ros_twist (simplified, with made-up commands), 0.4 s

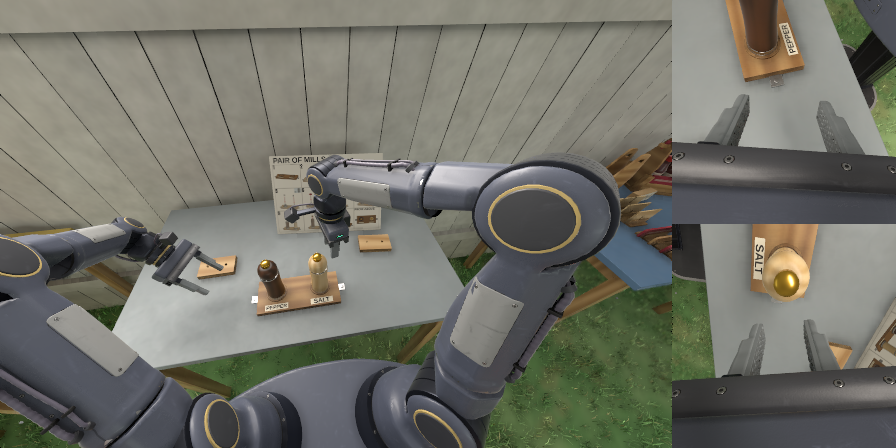R 411 -55 217, 0 0 -100, 97 22 0, 38. L 419 287 127, -23 -67 -70, -95 32 0, 67. Base. Camera 51 -11 696, 67 -11 -73, -15 -99 0

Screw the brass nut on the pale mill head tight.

right_twist: {linear: {x: 0.017, y: -0.213, z: -0.041}, angular: {x: 0.00, y: 0.00, z: 0.00}}
right_gripper: {position: 0.038}
left_twist: {linear: {x: 0.000, y: -0.001, z: 0.000}, angular: {x: 0.00, y: 0.00, z: 0.00}}
left_gripper: {position: 0.067}
cmd_vel: {linear: {x: 0.000, y: 0.000}, angular: {z: 0.000}}
